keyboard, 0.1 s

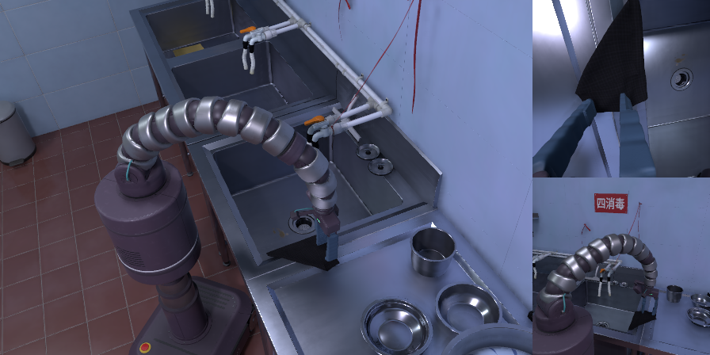R 48 1376 1122, -3 100 7, -36 -8 93, 55. Camera 1409, -7 69 72, 99 10 0

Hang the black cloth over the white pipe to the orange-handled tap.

> f1
